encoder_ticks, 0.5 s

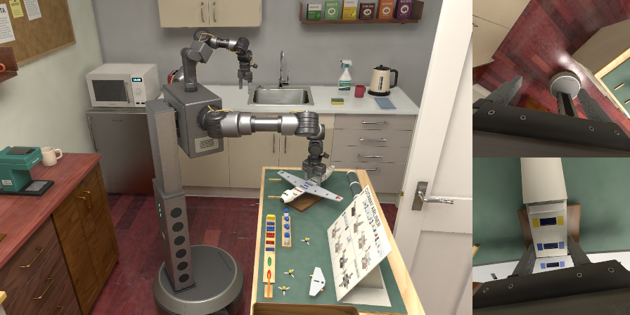R joints 97 41 -125 92 -59 4 -62, 537 -361 79, 0 0 -100, 40 -92 0, 57. L joints 138 36 -133 96 -75 36 141, 526 354 383, 0 0 -100, 0 -100 0, 110. Torso joints 817. Base. Camera -507 -1650 1080, 38 80 -46, 90 -44 -2
3155,2510,620,3097,1378,2096,1339,57,3618,2453,531,3145,1196,2455,3651,110,817,0,0,2048

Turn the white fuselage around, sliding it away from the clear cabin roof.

3160,2523,640,3224,1353,2041,1203,41,3621,2456,531,3149,1196,2454,3651,110,816,0,0,2048
